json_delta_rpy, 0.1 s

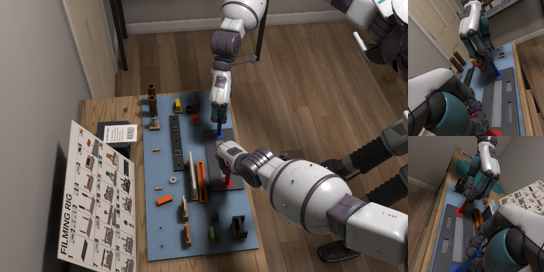R 641 -116 112, 3 8 -100, 37 92 9, 0, tips 18 51 152, 36 69 154, 8 62 151. L 646 105 112, 4 -8 -100, -44 89 -9, 0, tips 34 -53 151, 34 -69 154, 8 -62 151. Base. Camera 828 759 1167, -9 -60 -79, -99 13 1

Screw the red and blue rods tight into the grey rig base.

{"right": {"position": {"x": 0.7, "y": 0.4, "z": 0.5}, "thumb": {"thumb_x": -0.5, "thumb_y": -1.9, "thumb_z": 0.7}, "index": {"index_x": 0.6, "index_y": 1.9, "index_z": 0.9}}, "left": {"position": {"x": 0.2, "y": -0.1, "z": 0.7}, "thumb": {"thumb_x": 2.6, "thumb_y": 5.7, "thumb_z": 2.8}, "index": {"index_x": 0.6, "index_y": -3.2, "index_z": 1.5}, "middle": {"middle_x": -0.1, "middle_y": -1.3, "middle_z": 0.2}}}
